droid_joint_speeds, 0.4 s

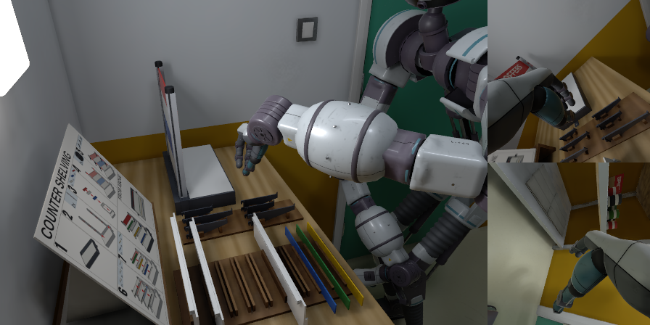R joints 50 0 -123 67 9 -109 109, 235 -2 364, -10 -67 -73, 98 -18 3, 119, tips 21 -14 152, 30 130 154, 6 130 154. L joints 109 59 -85 107 113 -46 -50, 704 145 1039, 22 -19 -96, -9 97 -21, 10, tips 21 -43 153, 34 -73 154, 9 -73 155. Torso joints 454. Base. Camera 838 1021 1534, -13 -87 -48, -99 16 -3

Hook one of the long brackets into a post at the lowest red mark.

[0.01, 0.00, 0.00, 0.02, 0.00, -0.01, 0.00, 0.00, 0.000, 0.000, 0.000, 0.000, 0.000, 0.000, 0.000, 0.000, 0.000, -0.19, 0.21, -0.17, 0.30, -0.47, 0.32, 0.04, 0.91, 0.000, 0.000, 0.000, 0.000, 0.000, 0.000, 0.000, 0.000, 0.000, -0.004, 0.000, 0.000, 0.000]
